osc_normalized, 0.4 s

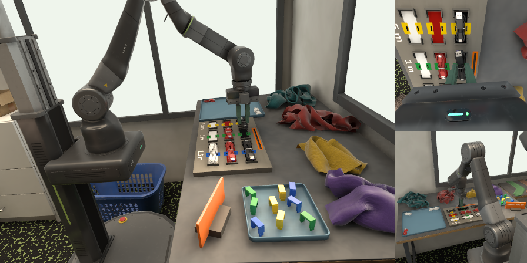R 588 35 65, 0 0 -100, 100 9 0, 18. Base. Camera 510 -841 433, -10 90 -41, 99 6 -11

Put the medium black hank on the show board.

[-0.008, -0.103, -0.029, -0.006, -0.011, -0.114, 1.00, 0.000, 0.000, 0.000]
